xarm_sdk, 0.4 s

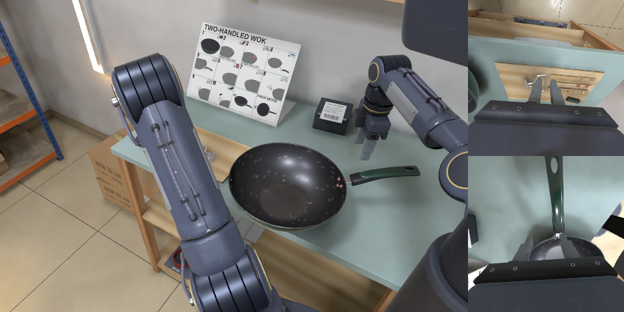R 589 105 176, 0 0 -100, -89 -45 0, 55. L 405 602 102, 31 0 -95, 0 100 0, 17. Base. Camera -158 69 746, 64 37 -67, 50 -86 0
right.set_servo_cartesian([588.9, 105.2, 176.0, 180.0, 0.0, -63.3])
right.set_gripper_position(424)
left.set_servo_cartesian([405.0, 601.9, 102.0, -179.8, 18.0, 179.8])
left.set_gripper_position(129)
base.move(0.0, 0.0, 0.0)

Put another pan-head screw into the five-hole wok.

right.set_servo_cartesian([589.0, 105.0, 176.0, 180.0, 0.0, -63.3])
left.set_servo_cartesian([405.1, 601.8, 102.2, -179.8, 18.0, 179.8])
base.move(0.0, 97.8, 0.0)
